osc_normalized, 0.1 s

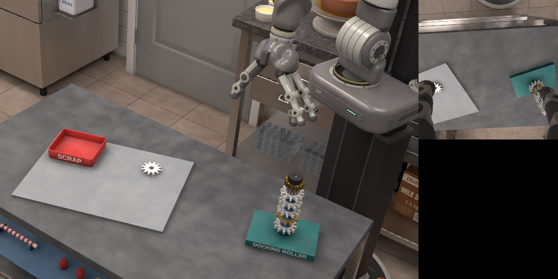R 422 2 237, 19 7 -98, -21 98 3, 152, tips 0 -93 176, 30 125 157, 0 90 178, -30 125 157. Camera 1533 1015 1154, -56 -60 -57, -78 62 10

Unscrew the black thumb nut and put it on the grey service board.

[-0.004, 0.031, -0.003, 0.003, -0.013, 0.017, -1.00, 0.000, 0.000, 0.000, 0.000, 0.000, 0.000, 0.000, 0.000, 0.000, 0.000, 0.000, 0.000]
